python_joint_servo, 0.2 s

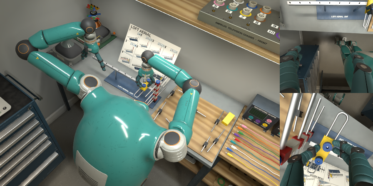R joints 105 11 -72 78 90 -91 -35, 398 144 151, 0 0 -100, -55 84 0, 31, tips 0 -25 146, 12 23 146, -12 24 147. L joints 93 130 -51 135 -50 100 -55, 215 377 334, 0 0 -100, 0 -100 0, 126, tips 0 75 145, 12 -74 147, -12 -74 147. Torso joints 466. Base. Camera -361 -315 1186, 52 34 -78, 60 -80 6
right.servo_j([1.829, 0.201, -1.260, 1.363, 1.566, -1.589, -0.617])
right.gripper.move(0.031)
right.move_thumb(0.000, -0.025, 0.146)
right.move_index(0.012, 0.023, 0.146)
right.move_middle(-0.012, 0.024, 0.147)
left.servo_j([1.631, 2.270, -0.888, 2.360, -0.874, 1.739, -0.959])
left.gripper.move(0.126)
left.move_thumb(0.000, 0.075, 0.145)
left.move_index(0.012, -0.074, 0.147)
left.move_middle(-0.012, -0.074, 0.147)
torso.move(0.466)
base.move(0.000, 0.000, 0.000)

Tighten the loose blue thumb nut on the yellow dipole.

right.servo_j([1.839, 0.201, -1.269, 1.360, 1.574, -1.583, -1.101])
right.gripper.move(0.032)
right.move_index(0.012, 0.024, 0.146)
right.move_middle(-0.012, 0.024, 0.146)
left.servo_j([1.632, 2.272, -0.887, 2.359, -0.872, 1.740, -0.960])
